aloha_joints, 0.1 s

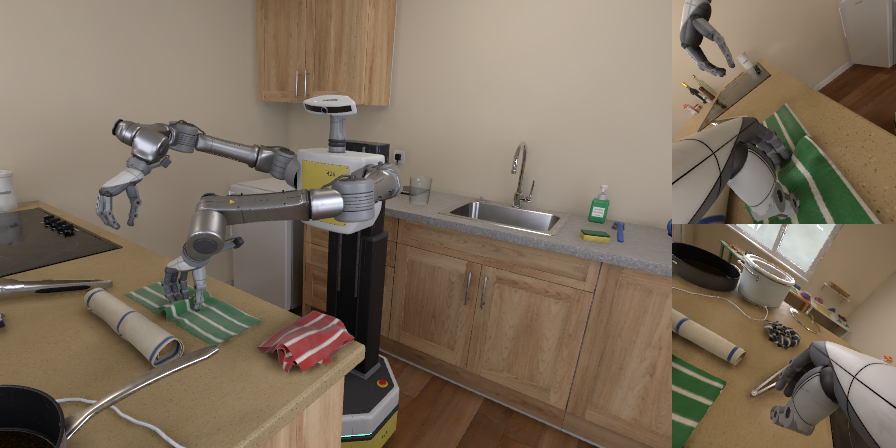R joints 95 59 -78 79 -101 67 -130, 749 -198 1075, 1 5 -100, 100 -9 1, 21, tips 15 32 134, 25 70 135, 6 69 136, -12 70 131. L joints 86 41 -79 71 125 -60 -53, 732 76 927, 0 -1 -100, 0 100 -1, 49, tips 13 -19 134, 25 -84 136, 7 -84 135, -11 -84 131. Torso joints 664. Base. Camera 1231 890 1400, -77 -58 -28, -61 79 4
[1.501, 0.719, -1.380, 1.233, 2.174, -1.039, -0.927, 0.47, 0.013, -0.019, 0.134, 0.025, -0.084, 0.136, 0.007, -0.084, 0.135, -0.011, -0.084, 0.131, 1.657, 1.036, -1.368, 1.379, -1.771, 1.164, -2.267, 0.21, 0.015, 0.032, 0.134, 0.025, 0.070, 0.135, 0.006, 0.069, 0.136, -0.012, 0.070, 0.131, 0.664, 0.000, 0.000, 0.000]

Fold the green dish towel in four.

[1.498, 0.719, -1.381, 1.234, 2.173, -1.037, -0.928, 0.30, 0.014, -0.028, 0.134, 0.025, -0.073, 0.136, 0.007, -0.073, 0.135, -0.011, -0.073, 0.131, 1.657, 1.036, -1.368, 1.378, -1.771, 1.163, -2.268, 0.21, 0.016, 0.031, 0.135, 0.024, 0.070, 0.135, 0.006, 0.069, 0.136, -0.012, 0.070, 0.131, 0.664, 0.000, 0.000, 0.000]
